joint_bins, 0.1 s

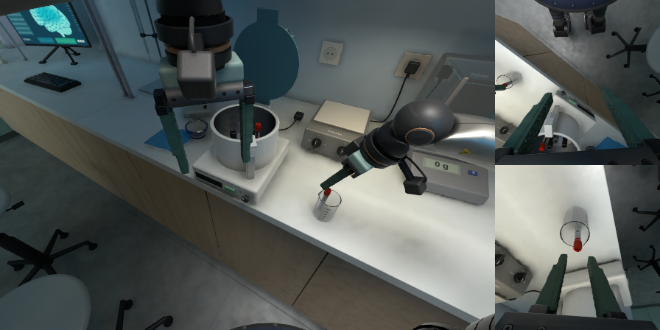R joints 84 86 -77 132 -96 76 -150, 380 -303 135, 35 13 -93, -31 95 1, 32. L joints 125 6 -89 86 125 -97 82, 346 -32 307, 0 0 -100, 0 100 0, 80. Torso joints 351. Camera 119 -21 514, 69 -18 -70, -26 -97 0

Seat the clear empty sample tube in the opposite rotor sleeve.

123 128 125 128 122 122 129 102 128 128 128 128 128 128 128 255 128
